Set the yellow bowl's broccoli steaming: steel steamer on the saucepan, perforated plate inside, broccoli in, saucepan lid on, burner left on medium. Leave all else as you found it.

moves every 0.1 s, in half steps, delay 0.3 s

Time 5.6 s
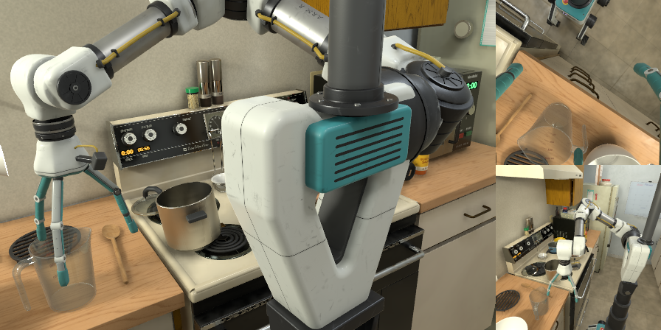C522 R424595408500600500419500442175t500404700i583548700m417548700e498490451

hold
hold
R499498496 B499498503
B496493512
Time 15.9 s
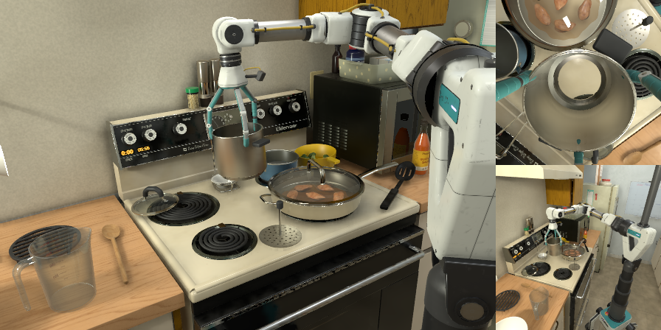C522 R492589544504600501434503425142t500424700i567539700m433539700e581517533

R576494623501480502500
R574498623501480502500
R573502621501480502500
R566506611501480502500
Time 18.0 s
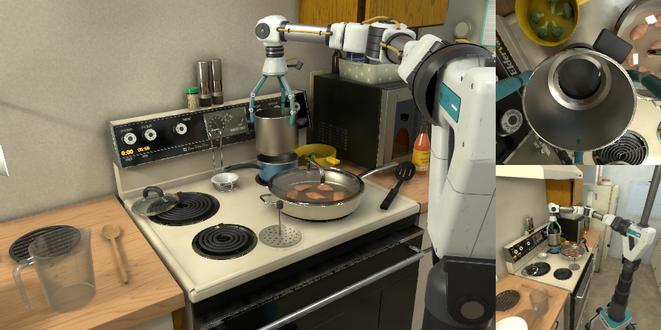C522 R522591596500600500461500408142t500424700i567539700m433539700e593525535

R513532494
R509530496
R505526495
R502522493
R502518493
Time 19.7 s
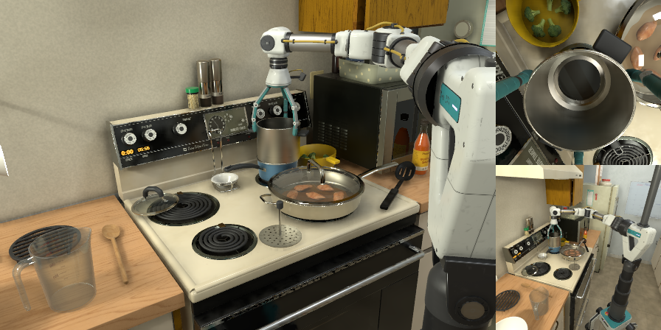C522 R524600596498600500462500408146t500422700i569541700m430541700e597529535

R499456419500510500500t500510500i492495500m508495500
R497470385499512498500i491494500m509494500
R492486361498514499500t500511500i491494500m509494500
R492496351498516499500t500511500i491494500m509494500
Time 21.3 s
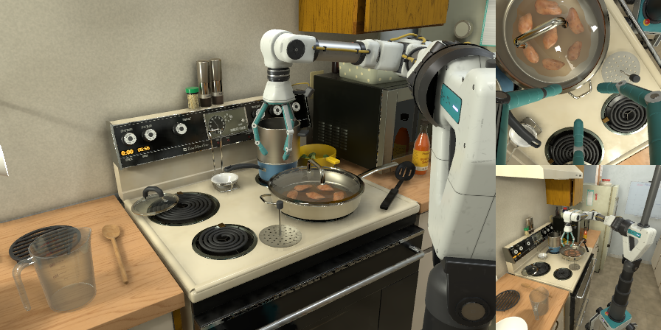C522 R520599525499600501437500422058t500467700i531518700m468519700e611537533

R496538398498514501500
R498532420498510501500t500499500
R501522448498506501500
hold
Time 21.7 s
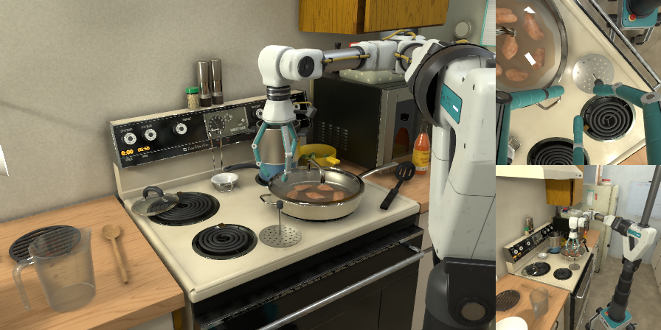C522 R518606504500600501430501429050t500469700i527516699m473516700e605534534

R501502487498502501500
hold
hold
R501498498
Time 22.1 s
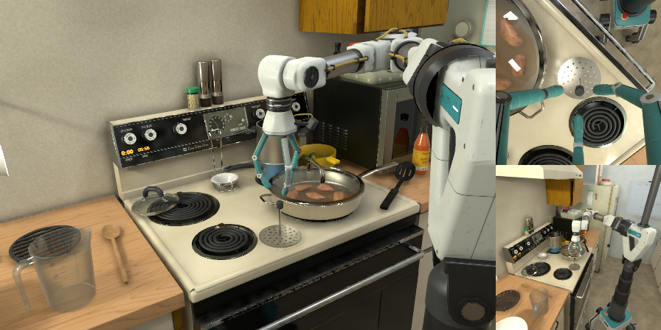C522 R518610496500600500427500431050t500469699i527516700m473515700e601532535

hold
hold
hold
R502500499
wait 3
R501520498
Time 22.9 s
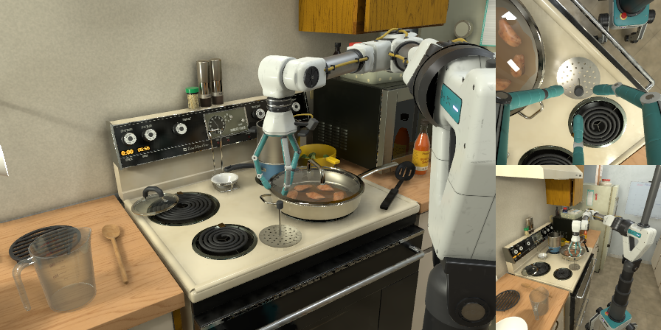C522 R518610496500600500427500431050t500469699i527516700m473515700e601533535

R501542498
R501554498
R501554498t500503500i497499500m503498500
R501544496t500508500i492496500m508496500
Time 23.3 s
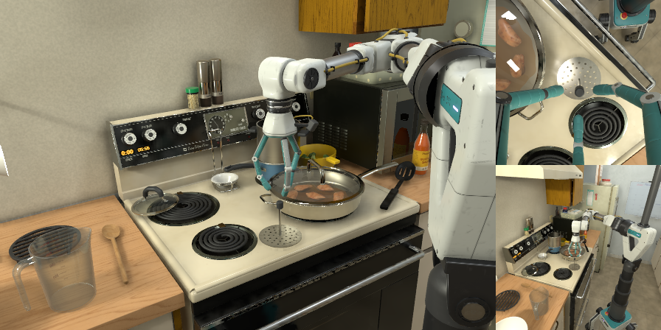C522 R518612496500600500427500431050t500469699i527516700m473515700e601533535

R501534498t500512500i489494500m511494500
R501520498t500512500i489494500m511494500
R501510498t500512500i489493500m511494500
Rt500504499i495497498m506497498
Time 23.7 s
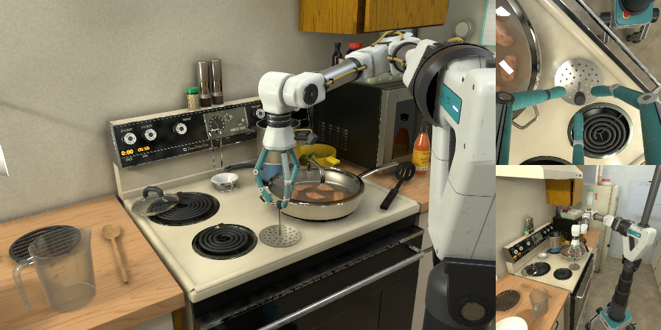C522 R518620496500600500427500431038t500475699i522513700m478512700e600534535

Rt500512495i483490492m518490492
Rt500523490i469483484m531482484
Rt500531486i461478478m539478478
Rt500529487
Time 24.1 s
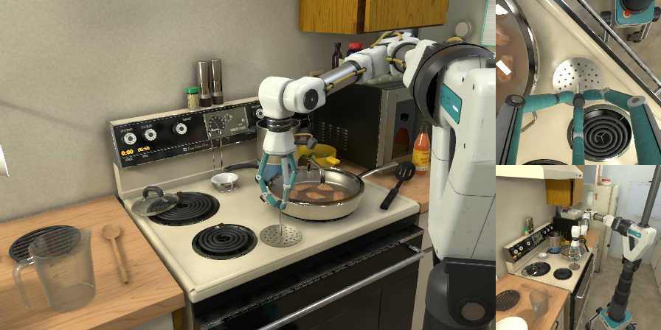C522 R518623496500600500427500431015t500486699i512507699m488507699e599534535

Ri461478478
hold
hold
R501478496
R497456495500504500500
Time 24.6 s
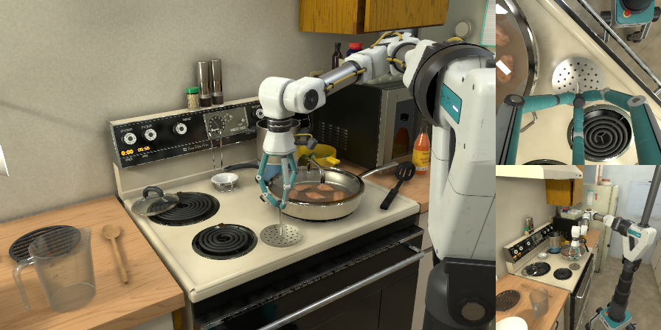C522 R518623496500600500427500431011t500489697i511506698m490506698e599534535

R490428492500510500500
R483406490500518500500
R476384494500524500500
R471370501500530500500
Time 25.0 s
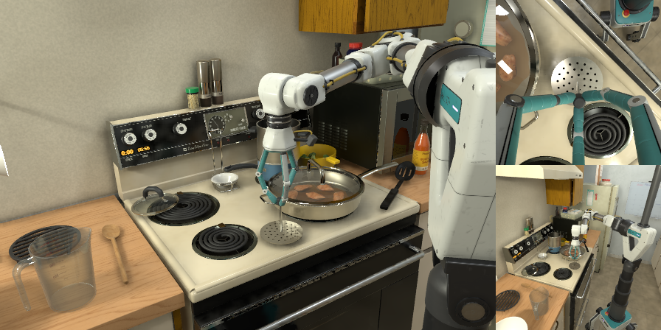C522 R518619496500600500427500432011t500489697i511506698m490506698e600534535

R470364518500532500500
R473366538500532500500
R480378565500528500500
R488394588499526498500e510486497
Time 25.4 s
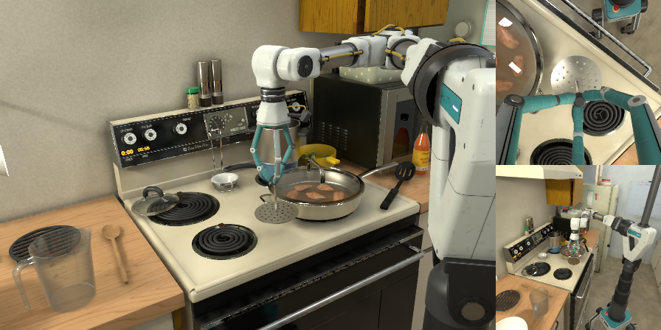C522 R514602496499600500418499443010t500490697i512506698m490505698e597531535

R496418609499522498500t500526489i460478477m538480478e516494498
R502440624502518499500e522502498
R508454632502518499500
R511460638502522499500
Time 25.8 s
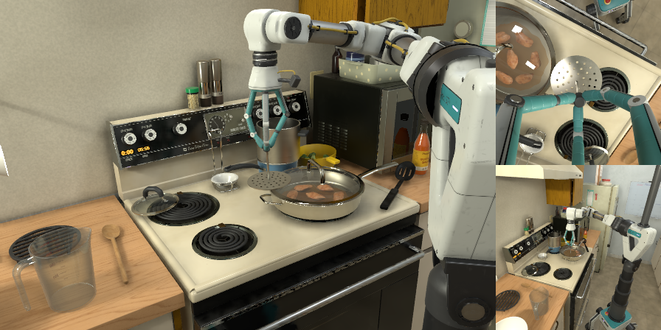C522 R510583507499600499410499456010t500490697i512506698m490505698e596527535

R516462639502528499500
R518462638502532499500
R520460638502538499500
R521458635502544499500
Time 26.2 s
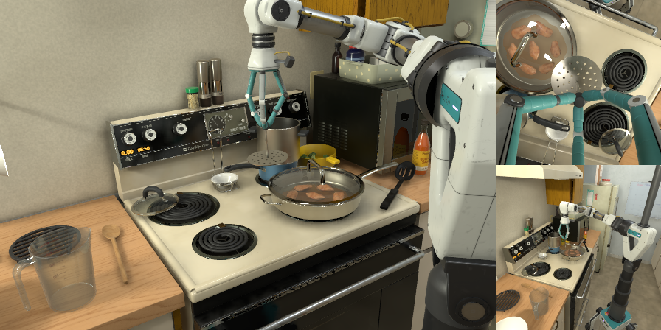C522 R511576528500600499406499467010t500490697i512506698m490505698e599527535

R523456635502550499500
R527454634502554499500
R527454634502558499500i459479477m539481478e473476499
R531456633502562499500e470470497
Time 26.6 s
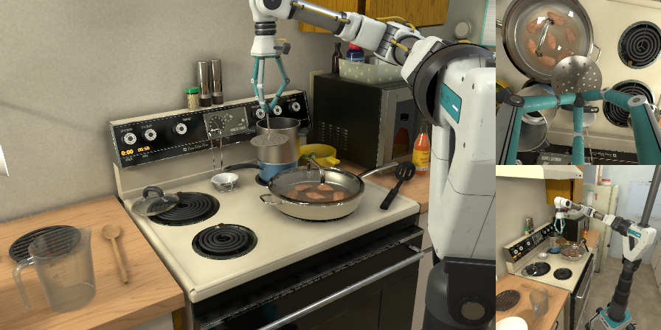C522 R513570551500600499401499487010t500490697i512506698m490505698e599527535

R531462633504566499500
R532472630504568499500
R531492618504566499500
R528514598504560501500
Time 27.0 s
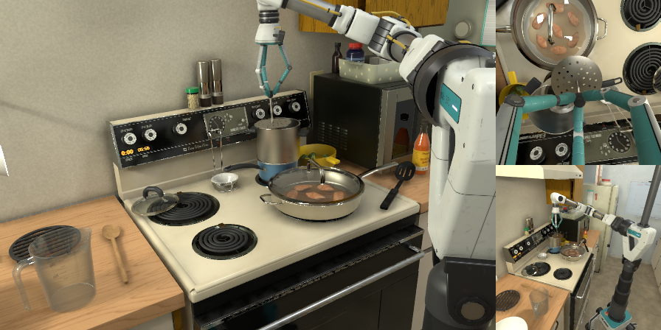C522 R517563573500600498402500519010t500490697i512506698m490506698e595524535

R522548567504544501500
R515578535502528501500
R510606514502514499500
R505620503
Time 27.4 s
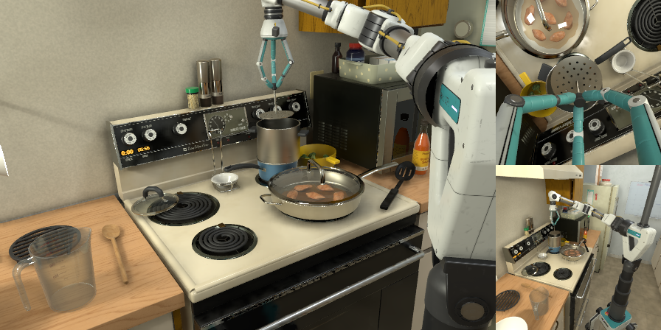C522 R521563592500600499415500552010t500490697i512506698m490506698e589520534

R503620497
R503610495
R503592495m540482477
R503574495
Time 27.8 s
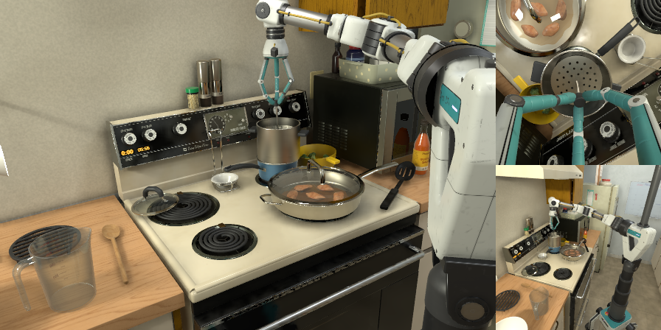C522 R522580595500600500420500559010t500490697i512506698m490506698e591524535

R503546495
R503522495
hold
Rt501525490i459479477
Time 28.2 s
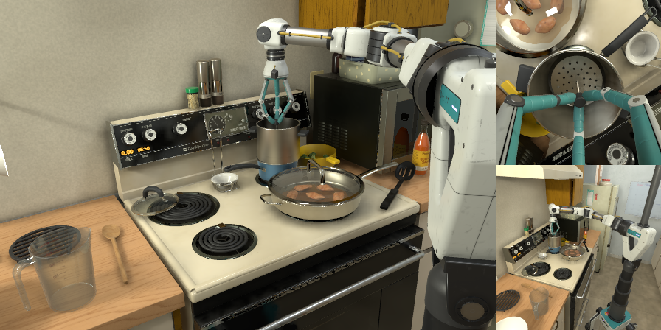C522 R522595595500600500420500560010t500490697i512506698m491506698e594528535

hold
hold
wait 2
R502494493
hold
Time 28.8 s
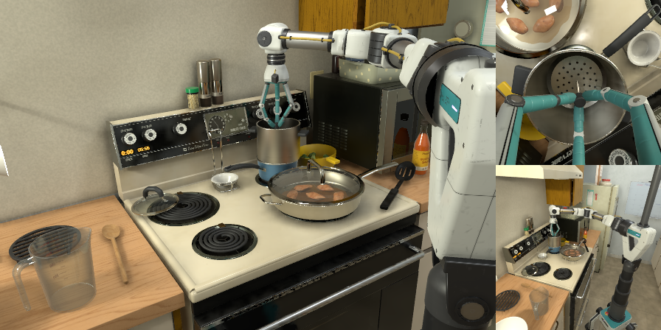C522 R522597595500600500420500560010t500490697i512506698m491506698e594529535

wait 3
R506502500e489492499
R510508506
R510510506t501524490
R507512502
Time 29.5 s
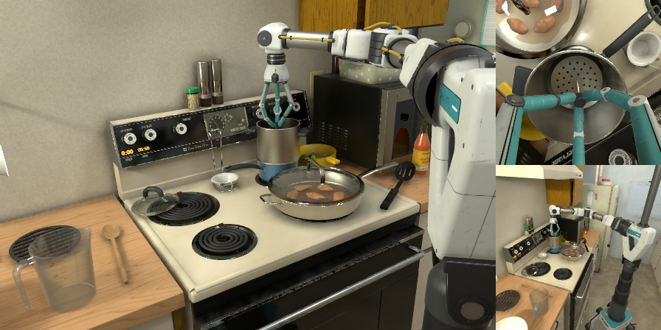C522 R523597595500600500420500560010t500490697i512506698m491506698e595529535

R503512497
R503512495
R503512495
R503512495t501524490i458480476
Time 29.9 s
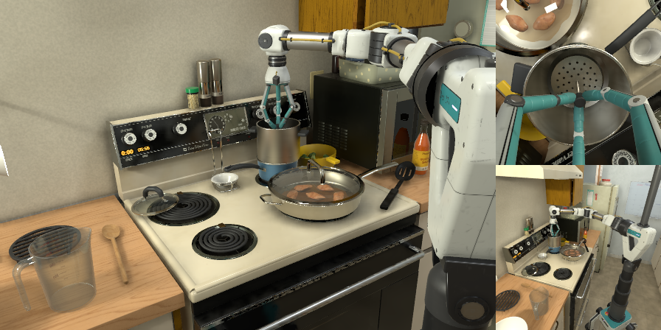C522 R523599597500600500420500559010t500490697i512506698m491506698e594529535

R505512495501500502500
R506512492503500503500
R511514493503500505500
R511514493503500505500t501523491m539482478
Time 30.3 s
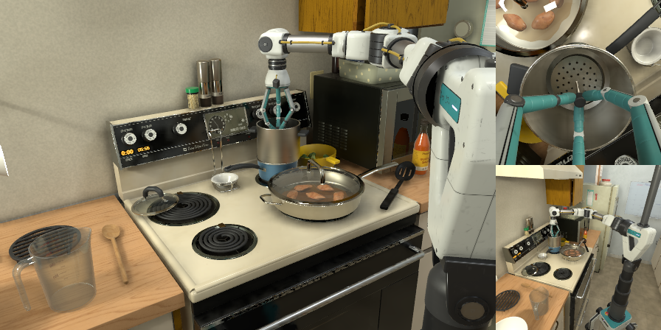C522 R523601596500600500420500559010t500490697i512506698m491506698e595529535

R511512495
R510510497501500502500
R510510497
Rt501521492m539480478
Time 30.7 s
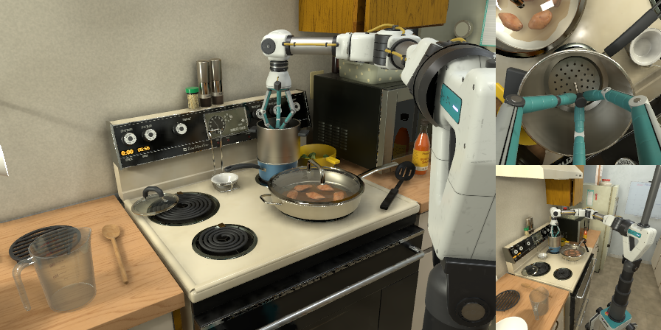C522 R523602595497600502420496559010t500491696i512507698m491507698e597531535

hold
hold
R503492497t501521492
R499476496500500500500t501520492
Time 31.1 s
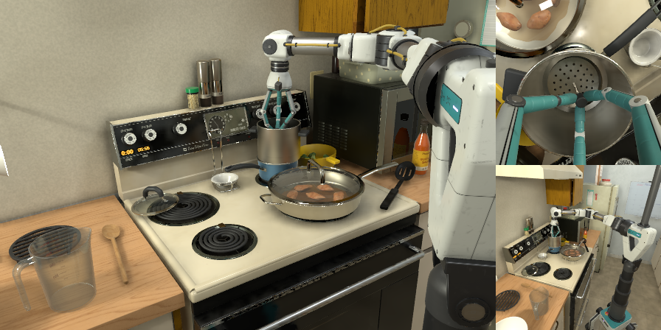C522 R523603595496600502420495559010t500492696i513508698m491508698e599531535

R497464495t501521492i457479475
R494458493t501521492i455479474
R496466491t501522492
Rt501522491m539481478
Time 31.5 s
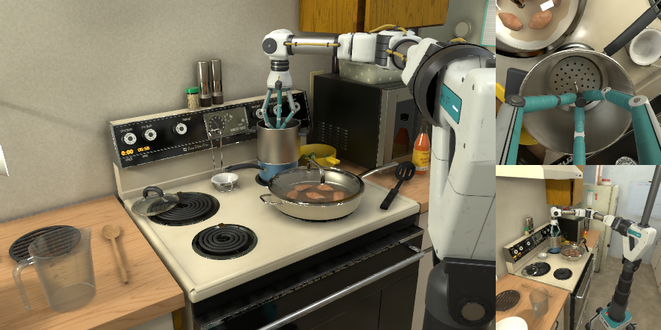C522 R523601596496600502420496559010t500491697i512507698m491507698e599531535

Rt501522491
R501494496t501522491
Rt501522491
Rt501522491
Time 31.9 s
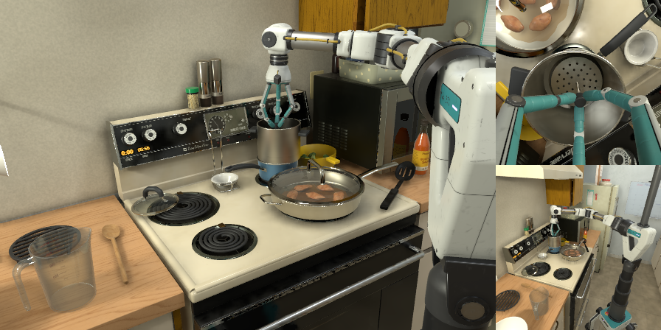C522 R522597595496600502420495559010t500490697i512507698m491507698e598530535

R503496495t501522491
R509500496t501522491
R514504496t501522491
R514508498t501522491m538481478
R510510497t502522491
R505512497t502522491i455479473
R503512495t502521491
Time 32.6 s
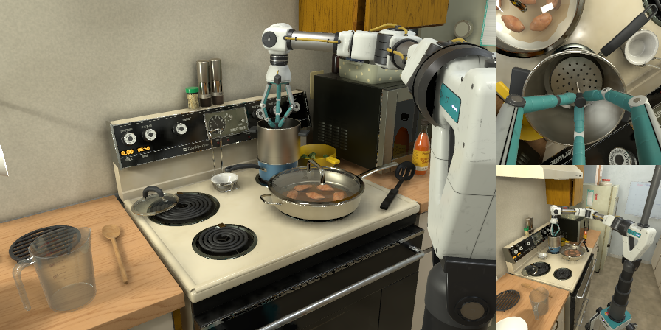C522 R523597595496600502420495559010t500490697i512507698m491507698e599531535

R503512495t502521491
R503512495t502522492i455479474
R503512495t502521492
R503512495t502521492
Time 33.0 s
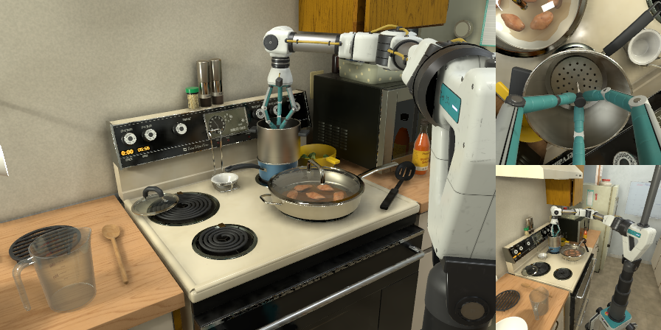C522 R524600595496600502419495559010t500490697i512507698m491506698e600531535

R503510497t502522492
R503508497t502522492
Rt502522491i455479473
R501500496t502522491m539483479
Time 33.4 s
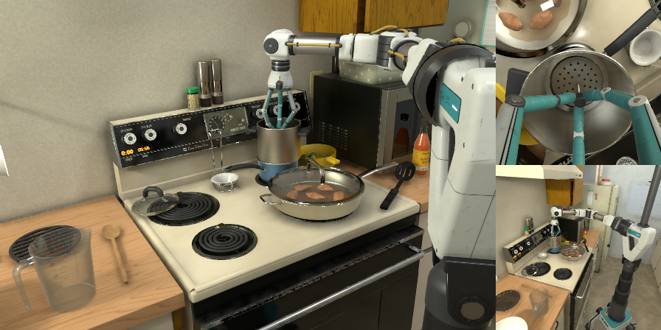C522 R524602595496600502420495559010t500490697i512507698m491506698e600532535

Rt502522491
Rt502522491i455479474
Rt502522491
Rt502521492
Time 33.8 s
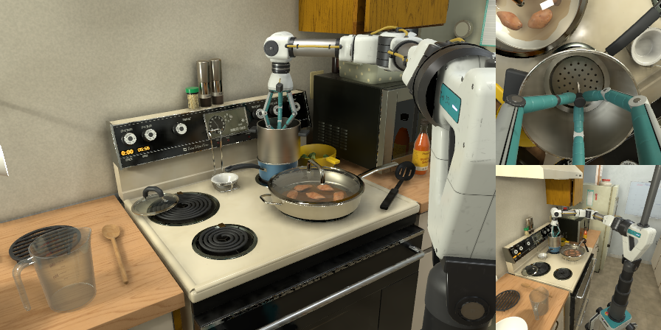C522 R524604595496600502420495559010t500490697i512507698m491506698e600532535

Rt501516494i465484482m530487485
Rt500506498i488494495m511495496
Rt500499500i501500500m499500500
Rt500499500i501501500m499500500
R503490495t500498500i501501500m499501500
R503468495t500498500i501501500m499501500
R505442495t500494500i504502500m495503500
R507424494t500492501i505503500m493504500
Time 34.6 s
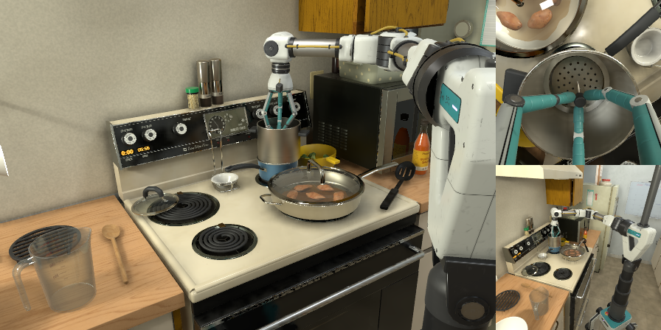C522 R524604595496600502420495559015t500488697i514508699m488507699e600532535

R512420499t500493502
R531434515t500496502i502501501m496502501
R553452536499504498500t500498501
R579468556499508498500t500499500
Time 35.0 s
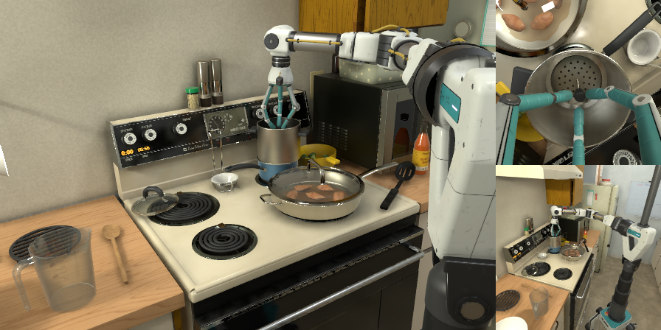C522 R524597595495600502420495559026t500482698i518510699m484510699e600531535

R599482571501510498500t500497500i502501500m498501500
R611498574501510498500t500492500i507504500m493503500
R618518570503510495500t500487500i512507500m489506500
R614546557503510495500t500484500i514508500m486508500
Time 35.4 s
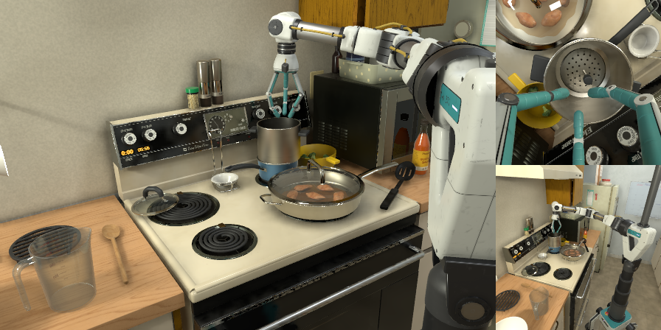C522 R531589600496600502420496560033t500477700i520511700m480512700e601530535

R605572545503510495500t500484500i515508500m485509500
R583598534501510498500t500484500i515509500m485509500
R560614525501508498500t500484500i515509500m485509500
R536618517501508498500t500483500i515509500m485508500
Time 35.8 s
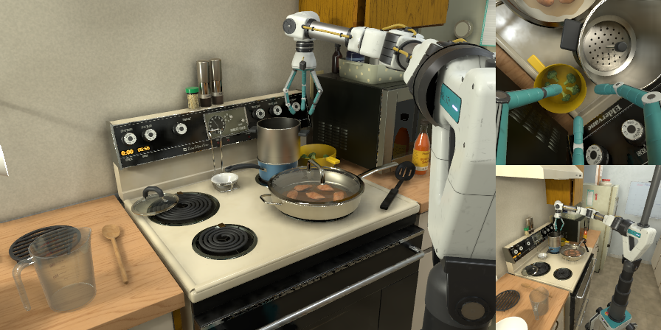C522 R548591612498600503424496565060t500463700i531518700m469518700e604532534

R520612511t500483500i515508500m485508500
R508596506504506499500t500484500i515508500m486508500
R503576503t500484500i514508500m486509500
R502548499t500484499i514509499m486509499
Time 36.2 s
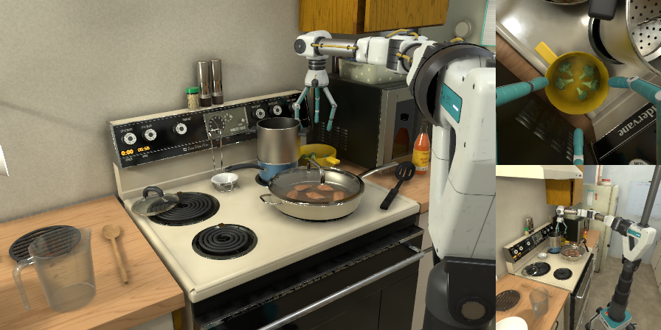C522 R559608618499600503427498568106t500441700i551530700m449530700e606534534

Rt500484499i514508499m486508499
R502506493500500500500
Rt500495500
Ri501501500
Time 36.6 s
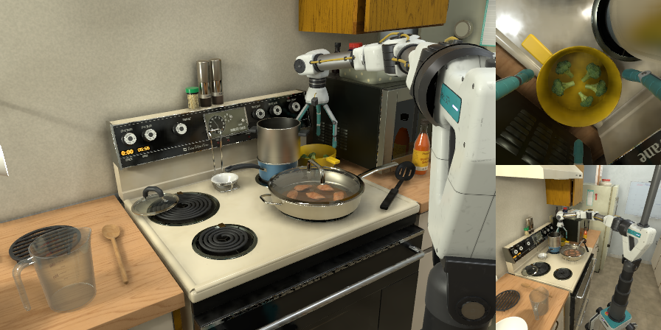C522 R560622620500600504429497570150t500418700i570541700m430541700e604535534

hold
R502496493
hold
R502510491502500499500
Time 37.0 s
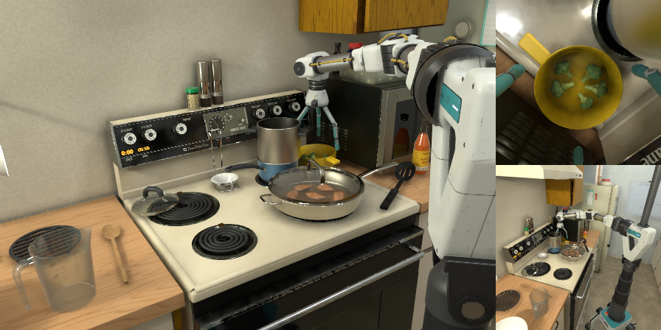C522 R560623620500600504429497570172t500407699i580546699m420546699e603535534

R501536489503500497500
R501556489
R502562491503500497500
R502554493
R505542495
R503528495t500507500i494497500m506497500
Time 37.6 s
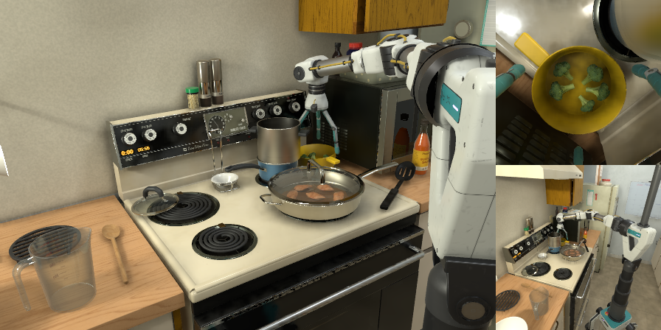C522 R560628620501600505429497570172t500407699i580546699m420546699e603535534

R502514493t500512500i489494500m511494500
Rt500513500i489494500m511494500
Ri495497500m504497500
Rt500507501i492495502m509494502
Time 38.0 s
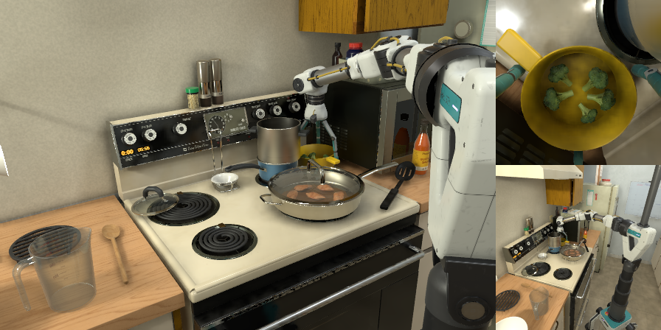C522 R560636620502600506429497570168t500410699i578545699m422545699e600536535

Rt500515502i480488503m522487503
Rt500524503i468481503m533481503
hold
hold
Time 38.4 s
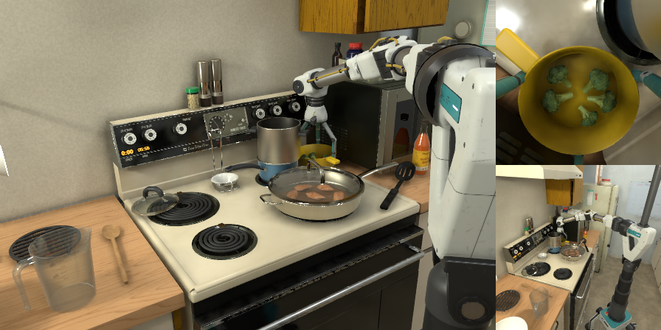C522 R560637620502600507429497570146t500421699i569540699m431540699e599537535

Rm532481502
Ri468482502
R502496491
hold
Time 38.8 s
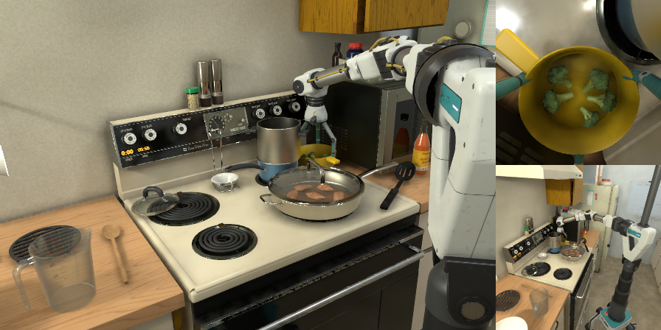C522 R560637620502600507429497570143t500423700i568539700m432540700e599537535

hold
R504496491i468483502m532482502
hold
hold
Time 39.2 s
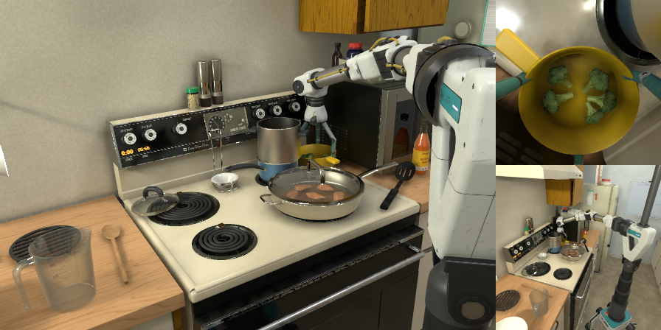C522 R560637620502600507429497570143t500423700i567540700m432540700e599537535

hold
R502476491
R502454493
R503426497
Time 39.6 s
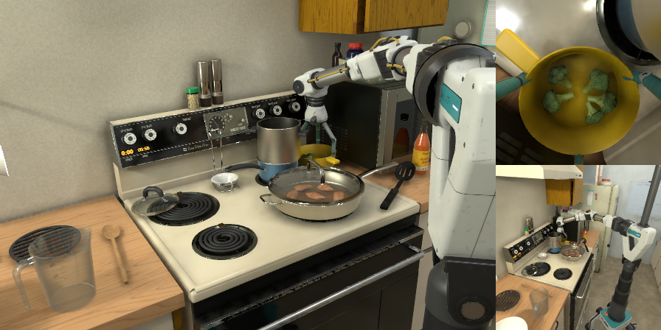C522 R560637620502600507429497570143t500424700i567540700m432540700e600537535

R506400498i469483502m532483502
R504380499501502502500
R502366501
R500358500501504504500
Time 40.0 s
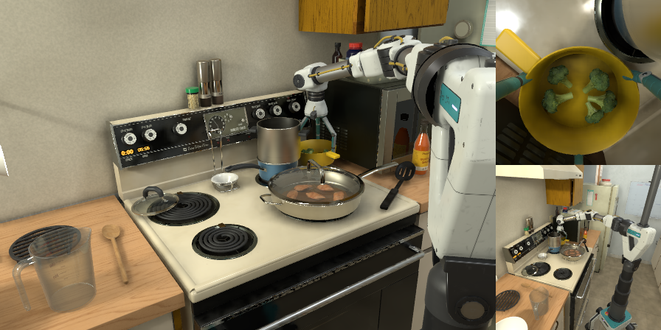C522 R560631620502600507429497570143t500424700i567540700m432540700e602536535

R495354497502506506500
R488354493503510510500
R480356487504512514500i468484502m532483502
R467366478505518519500
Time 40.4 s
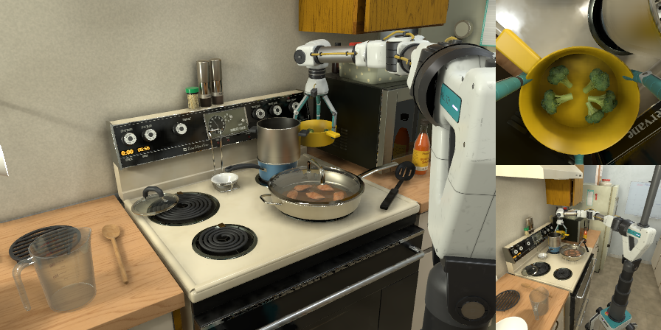C522 R560610621500600507430495571143t500424700i568540700m433540700e606534534

R454380469507522525500
R440402460508526529500
R430422452507528533500
R420438449505530536500
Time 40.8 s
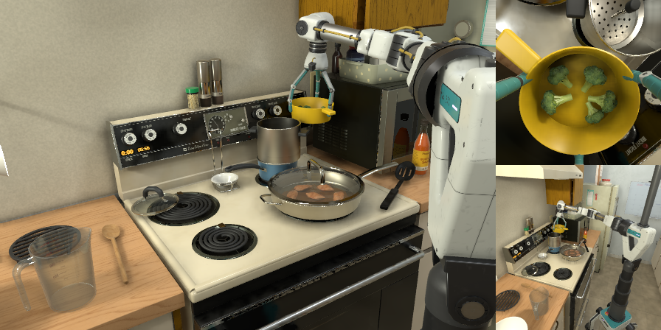C522 R555588620493599510436488576143t500424700i567540700m432540700e608533534

R414450450504530538500
R409458452502530541500
R403464453501530541500t500520502i468485502m533483502
R395472453499528542500
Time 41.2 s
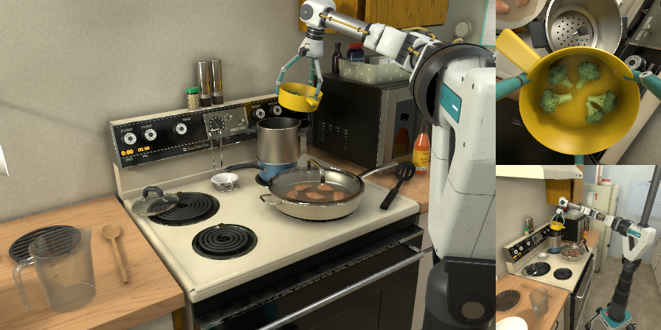C522 R543576614477596516452475584143t500424700i567540700m432540700e614534532

R391478454499528542500
R394488458497526542500
R403496461496524540500
R424508470495522536500e507532494
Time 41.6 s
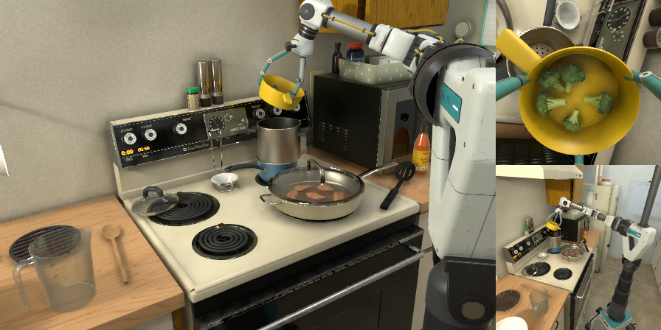C522 R525571608460589522473466590143t500424700i567541700m432540700e619536531

R447516479496518532500e509536496
R467514486
Ri468485502m534484502
hold
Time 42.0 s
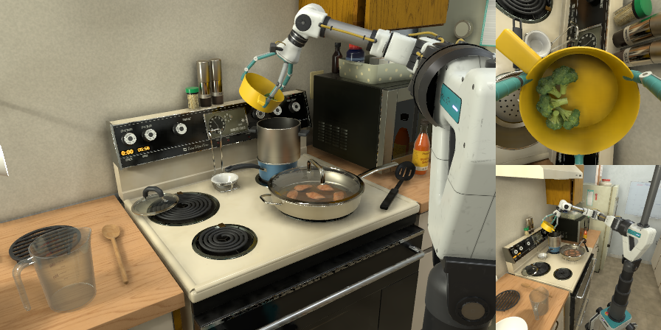C522 R509571603446580527494464593143t500424700i567541700m432540700e621537530

R500498494501500502500
hold
R503496495
R503496495501500502500
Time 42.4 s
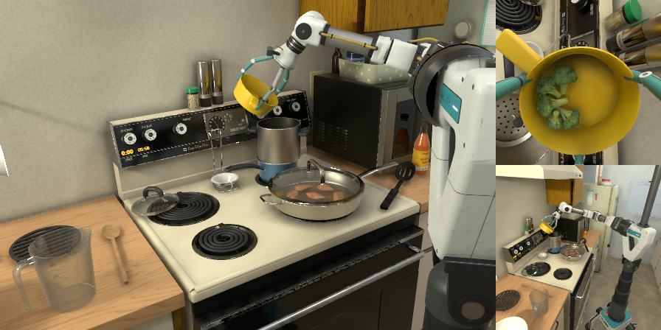C522 R506572602441576528499465594143t500424700i567541700m432541700e622541530

R507498494505500511500
R511500493510500522500i467486502m534484502
R515504494513500532500
R518506491516500537500
